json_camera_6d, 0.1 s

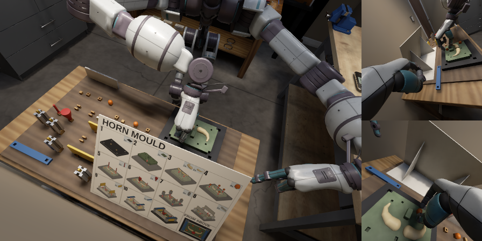R 9 55 713, -15 58 80, -37 72 -59, 8, tips 22 38 153, 24 77 155, 9 56 79. L 301 202 567, -26 54 80, 96 6 28, 0, tips 44 -96 117, 40 -136 150, 8 -50 80. Base. Camera 1494, 13 -55 -82
{"right": {"position": [0.009, 0.055, 0.713], "rotation": [0.917, 0.383, -0.112, -0.372, 0.718, -0.589], "gripper": 0.008, "thumb": [0.022, 0.038, 0.153], "index": [0.024, 0.077, 0.155], "middle": [0.009, 0.056, 0.079]}, "left": {"position": [0.301, 0.202, 0.567], "rotation": [-0.099, -0.840, 0.533, 0.959, 0.062, 0.276], "gripper": 0.000, "thumb": [0.044, -0.096, 0.117], "index": [0.040, -0.136, 0.150], "middle": [0.008, -0.050, 0.080]}, "base": [0.000, 0.000, 0.000]}

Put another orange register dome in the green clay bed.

{"right": {"position": [0.009, 0.055, 0.713], "rotation": [0.917, 0.383, -0.112, -0.372, 0.718, -0.589], "gripper": 0.015, "thumb": [0.021, 0.034, 0.153], "index": [0.023, 0.081, 0.155], "middle": [0.009, 0.055, 0.087]}, "left": {"position": [0.301, 0.202, 0.567], "rotation": [-0.099, -0.840, 0.533, 0.959, 0.062, 0.276], "gripper": 0.000, "thumb": [0.044, -0.095, 0.117], "index": [0.040, -0.135, 0.150], "middle": [0.008, -0.050, 0.080]}, "base": [0.000, 0.000, 0.000]}
